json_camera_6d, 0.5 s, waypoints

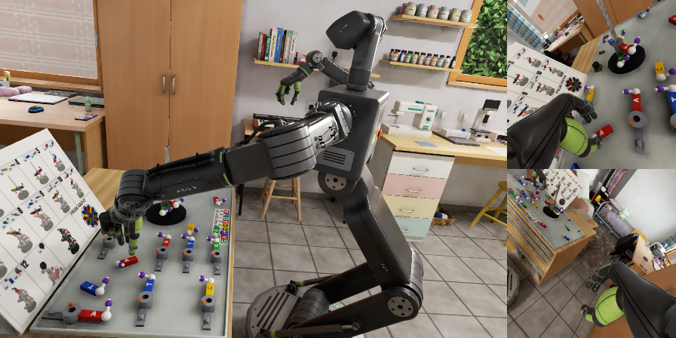R 154 -303 1443, -11 92 37, -95 2 -32, 32, tips 15 23 124, 24 70 126, 6 70 125, -10 40 66, -21 39 60. L -300 180 765, -12 92 37, 63 36 -69, 32, tips 15 -23 125, 24 -70 126, 6 -70 125, -10 -40 66, -22 -39 59. Base. Camera 547, 11 -92 -37
{"right": {"position": [0.154, -0.303, 1.443], "rotation": [0.297, 0.389, -0.872, -0.949, 0.016, -0.315], "gripper": 0.032, "thumb": [0.015, 0.023, 0.124], "index": [0.024, 0.070, 0.126], "middle": [0.006, 0.070, 0.125], "ring": [-0.010, 0.040, 0.066], "little": [-0.021, 0.039, 0.060]}, "left": {"position": [-0.300, 0.180, 0.765], "rotation": [0.770, -0.150, 0.620, 0.627, 0.360, -0.691], "gripper": 0.032, "thumb": [0.015, -0.023, 0.125], "index": [0.024, -0.070, 0.126], "middle": [0.006, -0.070, 0.125], "ring": [-0.010, -0.040, 0.066], "little": [-0.022, -0.039, 0.059]}, "base": [0.000, 0.000, 0.000]}

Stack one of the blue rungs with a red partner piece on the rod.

{"right": {"position": [0.154, -0.303, 1.443], "rotation": [0.297, 0.388, -0.873, -0.949, 0.015, -0.316], "gripper": 0.032, "thumb": [0.015, 0.023, 0.124], "index": [0.024, 0.071, 0.126], "middle": [0.006, 0.070, 0.125], "ring": [-0.010, 0.040, 0.065], "little": [-0.021, 0.039, 0.059]}, "left": {"position": [-0.306, 0.221, 0.781], "rotation": [0.770, -0.150, 0.620, 0.627, 0.353, -0.694], "gripper": 0.026, "thumb": [0.015, -0.025, 0.125], "index": [0.024, -0.068, 0.126], "middle": [0.006, -0.068, 0.125], "ring": [-0.010, -0.041, 0.066], "little": [-0.021, -0.039, 0.059]}, "base": [0.000, 0.000, 0.000]}
